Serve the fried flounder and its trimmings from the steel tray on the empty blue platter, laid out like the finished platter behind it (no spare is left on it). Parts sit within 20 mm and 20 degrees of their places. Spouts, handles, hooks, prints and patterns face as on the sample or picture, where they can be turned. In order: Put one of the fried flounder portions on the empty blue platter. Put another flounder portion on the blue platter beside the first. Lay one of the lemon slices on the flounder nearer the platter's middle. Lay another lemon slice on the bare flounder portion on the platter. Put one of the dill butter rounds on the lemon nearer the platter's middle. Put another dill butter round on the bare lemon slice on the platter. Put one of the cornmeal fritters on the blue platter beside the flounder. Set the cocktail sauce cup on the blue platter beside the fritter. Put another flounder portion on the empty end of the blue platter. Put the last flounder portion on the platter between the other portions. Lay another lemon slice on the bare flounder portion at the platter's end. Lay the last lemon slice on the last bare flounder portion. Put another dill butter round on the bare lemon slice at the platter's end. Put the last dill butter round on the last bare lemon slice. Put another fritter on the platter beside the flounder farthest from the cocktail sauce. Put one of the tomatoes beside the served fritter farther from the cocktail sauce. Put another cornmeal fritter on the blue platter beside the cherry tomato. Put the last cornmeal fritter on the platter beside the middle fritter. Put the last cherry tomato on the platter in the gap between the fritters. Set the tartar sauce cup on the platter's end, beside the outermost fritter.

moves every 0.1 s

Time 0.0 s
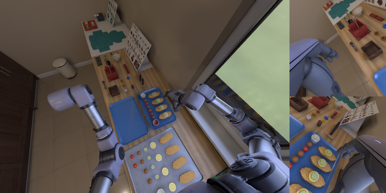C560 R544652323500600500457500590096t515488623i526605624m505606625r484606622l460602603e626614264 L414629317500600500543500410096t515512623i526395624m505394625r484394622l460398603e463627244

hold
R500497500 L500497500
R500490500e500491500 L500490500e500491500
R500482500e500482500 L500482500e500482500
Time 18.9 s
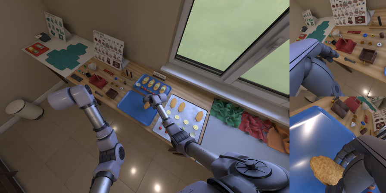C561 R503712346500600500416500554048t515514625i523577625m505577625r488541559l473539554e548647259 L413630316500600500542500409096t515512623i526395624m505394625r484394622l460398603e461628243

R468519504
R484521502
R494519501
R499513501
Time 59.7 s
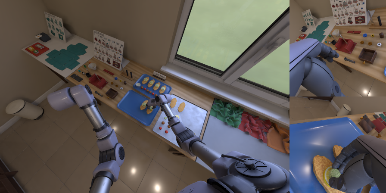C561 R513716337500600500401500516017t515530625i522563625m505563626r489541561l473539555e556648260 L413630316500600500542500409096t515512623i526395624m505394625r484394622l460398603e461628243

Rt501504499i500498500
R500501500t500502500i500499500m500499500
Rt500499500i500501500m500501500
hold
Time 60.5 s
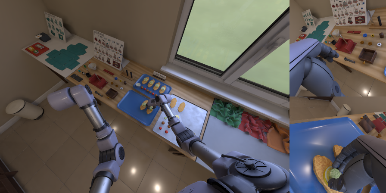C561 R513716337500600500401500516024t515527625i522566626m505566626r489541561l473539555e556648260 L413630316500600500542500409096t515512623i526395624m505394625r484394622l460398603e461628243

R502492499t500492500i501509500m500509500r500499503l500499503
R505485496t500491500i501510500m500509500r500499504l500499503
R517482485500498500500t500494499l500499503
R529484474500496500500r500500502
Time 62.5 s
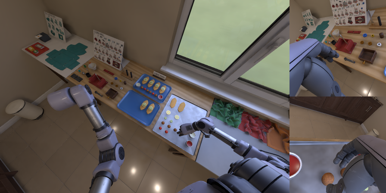C561 R578713279500600500403500477044t515517624i523576626m505576625r489540566l473537559e631618228 L413630316500600500542500409096t515512623i526395624m505394625r484394622l460398603e461628243

R500500500
hold
R500501500t500502500i500497499m500499500
R500504500t500505500i499494499m500496500
R500509500
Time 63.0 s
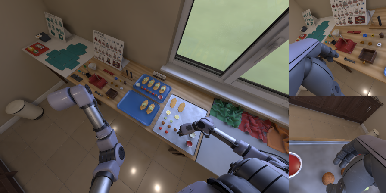C561 R578714279500600500403500477040t515519624i523573625m505575625r489540566l473537559e630619228 L413630316500600500542500409096t515512623i526395624m505394625r484394622l460398603e461628243

R499513500t500504500i500496500m500496500
R499514500t500503500i500497500m500496500
R500513499t500503500i500497500m500496500
R500510500t500504500i500497500m500496500
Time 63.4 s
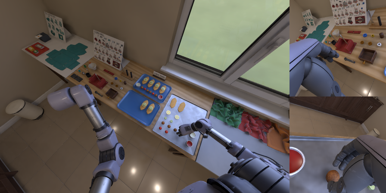C561 R578719278500600500403500477032t515523624i522569625m505570625r489540566l473537559e625625226 L413630316500600500542500409096t515512623i526395624m505394625r484394622l460398603e461628243

R500507500t500504500i500497500m500496500
R500504500t500504500i500497500m500496500
Rt500504500i500497500m500496500
Rt500499500i500499500m500501500
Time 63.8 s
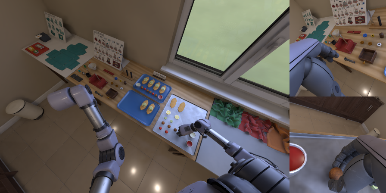C561 R578722279500600500403500477024t515527625i522565625m505566625r489540566l473537559e624627226 L413630316500600500542500409096t515512623i526395624m505394625r484394622l460398603e461628243

Rt501504499m500499499l500500499
Rr500501498l500500498
Rt501505499m500498500r500500497
Ri500499500m500498500r500500497l500500498
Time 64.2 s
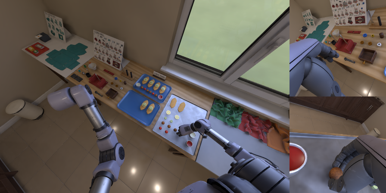C561 R578722279500600500403500477023t515528624i522566625m505566625r489540563l473537557e624627226 L413630316500600500542500409096t515512623i526395624m505394625r484394622l460398603e461628243

R500499500r500500497l500501498
R499492500r500501498
R497483502t500503499i500498499m500497499
R487475507
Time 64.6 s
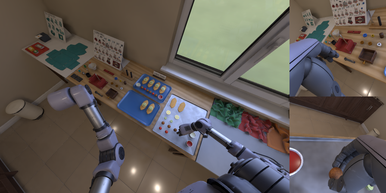C561 R577717279501600500403501477023t515528624i522565625m505566625r488541561l473538556e626624226 L413630316500600500542500409096t515512623i526395624m505394625r484394622l460398603e461628243

R473472512
R460480518
R453490521
R450496522
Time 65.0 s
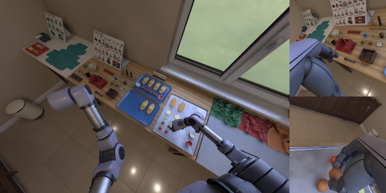C561 R559709287500600500403500477022t515528624i522565625m505565625r488541561l473538556e618632227 L413630316500600500542500409096t515512623i526395624m505394625r484394622l460398603e461628243

R449499523
R448500524
R448500524
R450500523500500500500
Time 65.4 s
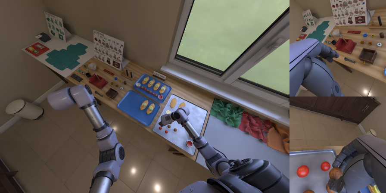C561 R540709296500600500403500477022t515528624i522565625m505565625r488541561l473538556e591648231 L413630316500600500542500409096t515512623i526395624m505394625r484394622l460398603e461628243

R449500523
R448499524
R449499524
R450500523t499503500l500500499
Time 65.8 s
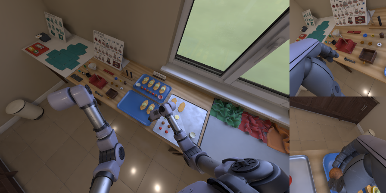C561 R518709306500600500403500477022t515528624i522565625m505565625r488541561l473538556e564653240 L413630316500600500542500409096t515512623i526395624m505394625r484394622l460398603e461628243

R450502523
R453508521
R456514520
R471519513
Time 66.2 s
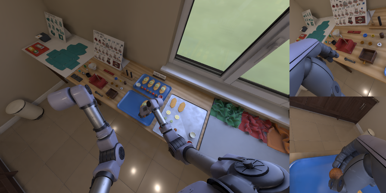C561 R495714317500600500403500477022t514528624i522565624m505565625r488541561l473538555e544649251 L413630316500600500542500409096t515512623i526395624m505394625r484394622l460398603e461628243

R485521507
R496519502
R499513501
R501507500
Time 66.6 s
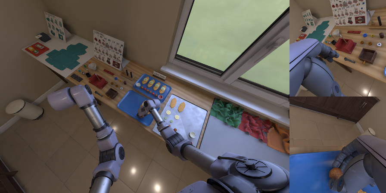C561 R493721318500600500403500477022t514528624i522565624m505565625r488541561l473538555e541647255 L413630316500600500542500409096t515512623i526395624m505394625r484394622l460398603e461628243

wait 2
R500500500
hold
R500501500t500501500i500499500m500499500
Rt500499500i500501500m500501500
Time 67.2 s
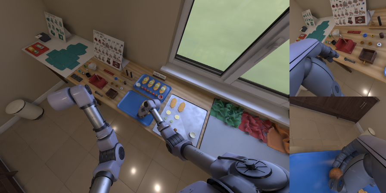C561 R493721318500600500403500477023t514527624i522565625m505565625r488541561l473538555e541647255 L413630316500600500542500409096t515512623i526395624m505394625r484394622l460398603e461628243

hold
Rt500499500i500502500m500501500
Rt500499500m500501500
Rt500497500i500503500m500503500
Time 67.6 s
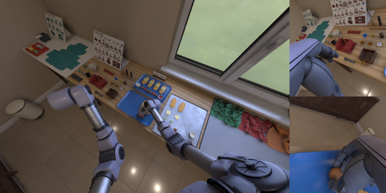C561 R493721318500600500403500477026t514526624i522567625m505567625r488541561l473538555e541647255 L413630316500600500542500409096t515512623i526395624m505394625r484394622l460398603e461628243

Rt500493500i501507500m500507500r500500502l500500501
R500499500t501490500i501511501m500510500r500499503l500499503
R500493500t501489500i501513501m500512500r500499504l500499504
R502485498t501489500i501513501m500512500
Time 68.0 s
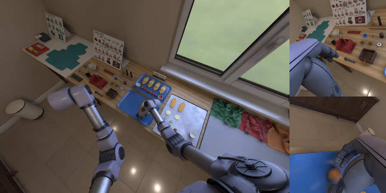C561 R493719318500600500403500477049t515515624i523580626m505579625r489540564l473537558e541647255 L413630316500600500542500409096t515512623i526395624m505394625r484394622l460398603e461628243

R512478493t500490500i501511500m500510500r500500502
R524476485500499500500t500493500i501506500l500500501
R535482479m500503500
R542490474499498500500
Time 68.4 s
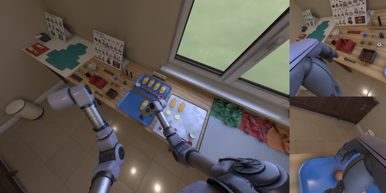C561 R502711312500600501403500476065t515507624i524588626m505587625r489540566l473537559e549651245 L413630316500600500542500409096t515512623i526395624m505394625r484394622l460398603e461628243

R546497472499498500500
R546499473499498500500
R546500473499498500500
R546501472500498500500
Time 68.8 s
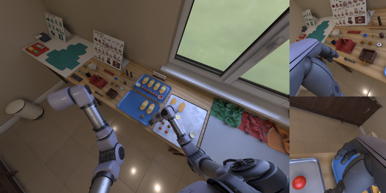C561 R522709300500600500404500473066t515506624i524588626m505587625r489540566l473537559e569653234 L413630316500600500542500409096t515512623i526395624m505394625r484394622l460398603e461628243

R546501472500498500500
R545501473
R545500473499498500500
R546500472
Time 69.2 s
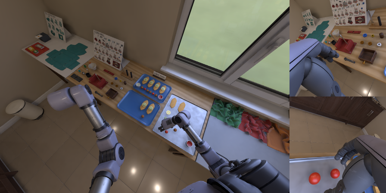C561 R544710287500600500405500470066t515506624i524588626m505587625r489540566l473537559e593648225 L413630316500600500542500409096t515512623i526395624m505394625r484394622l460398603e461628243

R546500473500498500500
R545501473500498500500
R546501472500498500500
R546501472
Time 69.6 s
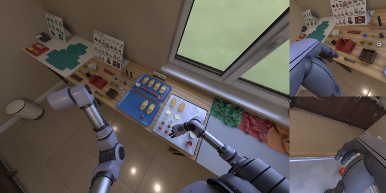C561 R564710275500600501405500468066t515506624i524588626m505587625r489540566l473537559e618632221 L413630316500600500542500409096t515512623i526395624m505394625r484394622l460398603e461628243

R546502473500498500500
R545503473
R542503475499498500500
R539504476
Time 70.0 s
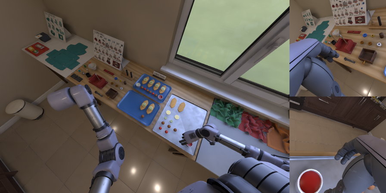C561 R583711263500600500406500465066t515506624i524588626m505587625r489540566l473537559e636610225 L413630316500600500542500409096t515512623i526395624m505394625r484394622l460398603e461628243

R528504483500499500500
R519503489
R510501495
hold
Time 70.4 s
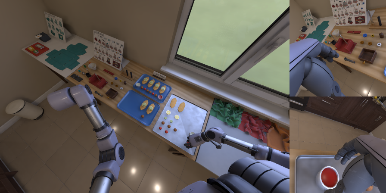C561 R590712259500600500406500465066t515506624i524588626m505587625r489540566l473537559e641601228 L413630316500600500542500409096t515512623i526395624m505394625r484394622l460398603e461628243

hold
hold
R500504500t500504500i500498500m500497500
R499509499t500505500i500496500m500495500
R499513498t500505500m500495500
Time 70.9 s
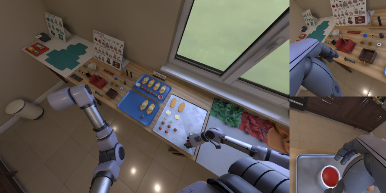C561 R590714259500600500406500465061t515509624i524586626m505585625r489540566l473537559e639604226 L413630316500600500542500409096t515512623i526395624m505394625r484394622l460398603e461628243

R499514499t500504500i500496500m500495500
R500512499t500504500i500496500m500495500
R500510500t500504500i500496500m500495500
R500506500t500504500i500495500m500495500
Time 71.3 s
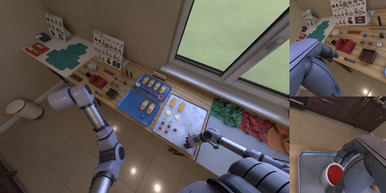C561 R589719259500600500406500465051t515514624i524581626m505578625r489540566l473537559e635611221 L413630316500600500542500409096t515512623i526395624m505394625r484394622l460398603e461628243

R500503500t500504500i500495500m500495500
Rt500504500i500495500m500495500
Rt500499500i499494500m500500499
Ri499494500m500501500
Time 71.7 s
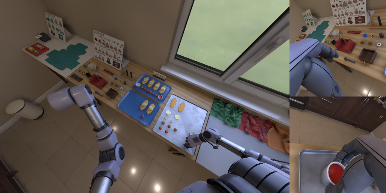C561 R589720259500600500406500465045t515515625i523575626m505575625r489540566l473537559e635612221 L413630316500600500542500409096t515512623i526395624m505394625r484394622l460398603e461628243

Rt500502500i500499500m500498500
Rt501509499i500499499m500496499r500500498l500500499
Rm500496499r500500497l500500497
R500501500i500497499
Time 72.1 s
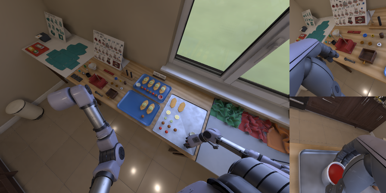C561 R590720259500600500406500465044t515516624i523575625m505575625r489540564l473537558e635612221 L413630316500600500542500409096t515512623i526395624m505394625r484394622l460398603e461628243

Rm500496499r500500497l500500497
R500499500r500500497
R500492500l500501498
R498484502
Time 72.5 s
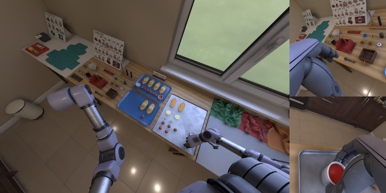C561 R589719259500600500406500465044t515516624i523575625m505575625r489540561l473537555e636611222 L413630316500600500542500409096t515512623i526395624m505394625r484394622l460398603e461628243

R490476507r500501498
R478472513
R465478521
R458488526
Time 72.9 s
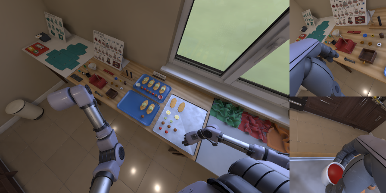C561 R581709264501600500406501465044t515516624i523575625m505575625r488541559l473538554e638606227 L413630316500600500542500409096t515512623i526395624m505394625r484394622l460398603e461628243

R453495527
R454498528
R454500528
R453500529
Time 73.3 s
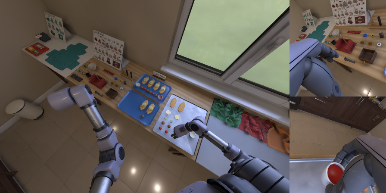C561 R561707276500600500406500465044t515516624i523575625m505575625r488541559l473538554e620630222 L413630316500600500542500409096t515512623i526395624m505394625r484394622l460398603e461628243

R453500529
R454500528t499506500l500501499
R455499527
R454499528
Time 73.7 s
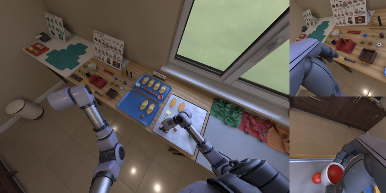C561 R541707288500600500406500465044t514516625i523575625m505575625r488541559l473539554e593648227 L413630316500600500542500409096t515512623i526395624m505394625r484394622l460398603e461628243

R454500529
R454500528
R454500528
R455502527t501507499
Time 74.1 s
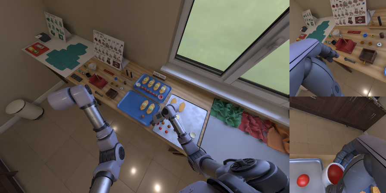C561 R524707299500600500406500465044t514516625i523575625m505575625r488541559l473539553e567653237 L413630316500600500542500409096t515512623i526395624m505394625r484394622l460398603e461628243

R457508527
R462514523
R474519516
R487520508
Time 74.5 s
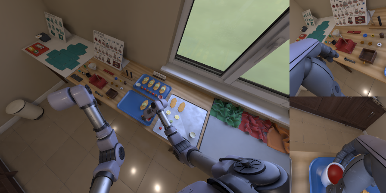C561 R506712310500600500406500465044t514516625i523575625m505575625r488541559l473539553e550651248 L413630316500600500542500409096t515512623i526395624m505394625r484394622l460398603e461628243

R497518503
R499513501
R500507500
hold
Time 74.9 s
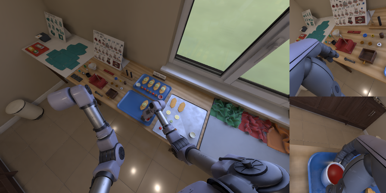C561 R504719311500600500406500465044t515516625i523574625m505575625r488541559l473539553e549650250 L413630316500600500542500409096t515512623i526395624m505394625r484394622l460398603e461628243

hold
R501502499t501505499i500498500m500498500
Rt500502500i500499500m500499500
Rt500499500i500501500m500501500
hold
Rt500499500i500501500m500501500
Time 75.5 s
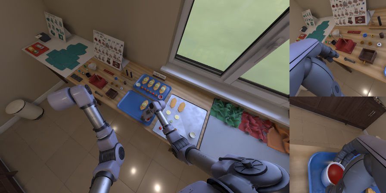C561 R504719311500600500406500465046t515514624i523575625m505576625r488541559l473539553e549650249 L413630316500600500542500409096t515512623i526395624m505394625r484394622l460398603e461628243

Rt500499500i500501500m500501500
Rt500497500i500503500m500503500
R500499500t500494500i501508500m500507500r500499502l500499502
R501492500t500492500i501511500m500510500r500499505l500499504
R504484501t500490500i501512500m500512500r500499505l500499504
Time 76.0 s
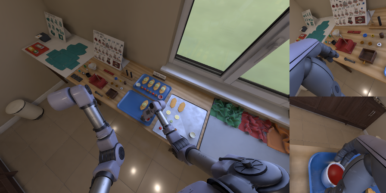C561 R504718311500600500406500465059t514509625i524583625m505583625r489540561l473538555e549650249 L413630316500600500542500409096t515512623i526395624m505394625r484394622l460398603e461628243

R516479504500502500500i501508500m500509500r500500504l500499503
R531478508500506500500r500500503l500499502
R544484511500509500500
R551492513499510500500i500501500l500500501
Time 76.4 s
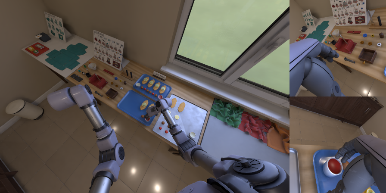C561 R516709314500600501404501472075t514502625i525591625m505591625r489540566l473537559e561652248 L413630316500600500542500409096t515512623i526395624m505394625r484394622l460398603e461628243

R553498514499511501500
R553499514500511501500t501500500
R552500513500511500500
R553500513500511500500
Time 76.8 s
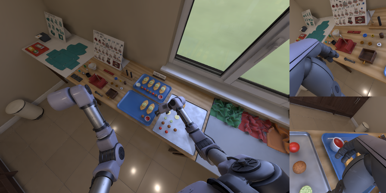C561 R539709320500600500401500488075t515501624i525592625m505592625r489540566l473537559e584648250 L413630316500600500542500409096t515512623i526395624m505394625r484394622l460398603e461628243

R554501514500511500500
R554501514500512500500
R553500513500512500500
R553500513500511500500
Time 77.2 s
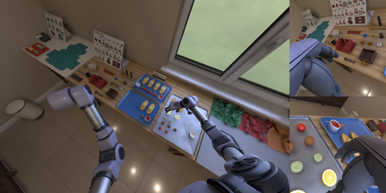C561 R559709325500600500400500503075t515501624i525592625m505592625r489540566l473537559e604639252 L413630316500600500542500409096t515512623i526395624m505394625r484394622l460398603e461628243

R553500514501511500500
R552500514501511500500
R553501512500511499500
R552502513500511499500
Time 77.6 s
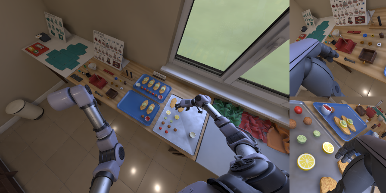C561 R586709332500600500403500522075t515501624i525592625m505592625r489540566l473537559e616628256 L413630316500600500542500409096t515512623i526395624m505394625r484394622l460398603e461628243

R549502513500510500500
R546502512500509500500
R534502508500507500500
R521502505500505500500
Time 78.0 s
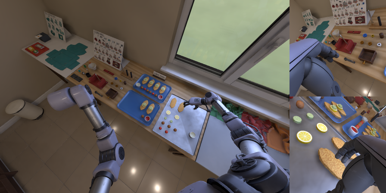C561 R605710336499600500406500535075t515501624i525592625m505592625r489540566l473537559e619623261 L413630316500600500542500409096t515512623i526395624m505394625r484394622l460398603e461628243

R510502503
R504501501
hold
hold
